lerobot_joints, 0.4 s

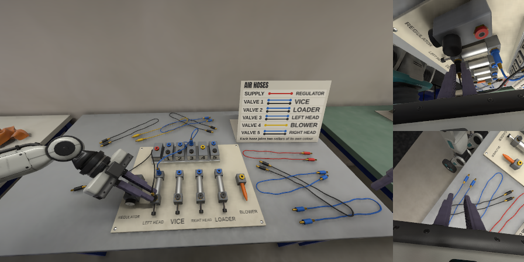R joints 49 103 -44 105 118 -102 68, 271 -462 196, -17 30 -94, 87 50 0, 27. L joints 64 71 -82 120 115 -59 -70, 321 146 69, -16 -66 -73, 97 -24 0, 12. Torso joints 342. Base. Head -1 44. Camera 152 -1 516, 72 -1 -69, -1 -100 0
{"right_j1.pos": 49.5, "right_j2.pos": 103.2, "right_j3.pos": -43.8, "right_j4.pos": 104.7, "right_j5.pos": 118.4, "right_j6.pos": -101.9, "right_j7.pos": 67.8, "right_grip.pos": 21, "left_j1.pos": 63.8, "left_j2.pos": 71.3, "left_j3.pos": -82.0, "left_j4.pos": 119.8, "left_j5.pos": 115.2, "left_j6.pos": -58.6, "left_j7.pos": -69.9, "left_grip.pos": 10, "t1.pos": 342.2, "forward.pos": 0.0, "left.pos": 0.0, "turn_left.pos": 0.0, "pan.pos": -0.8, "tilt.pos": 43.7}

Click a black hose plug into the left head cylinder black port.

{"right_j1.pos": 49.4, "right_j2.pos": 103.2, "right_j3.pos": -43.9, "right_j4.pos": 104.7, "right_j5.pos": 118.4, "right_j6.pos": -101.9, "right_j7.pos": 67.8, "right_grip.pos": 21, "left_j1.pos": 64.2, "left_j2.pos": 71.4, "left_j3.pos": -82.0, "left_j4.pos": 120.2, "left_j5.pos": 114.1, "left_j6.pos": -58.5, "left_j7.pos": -68.7, "left_grip.pos": 20, "t1.pos": 342.4, "forward.pos": 0.0, "left.pos": 0.0, "turn_left.pos": 0.0, "pan.pos": -0.8, "tilt.pos": 43.7}
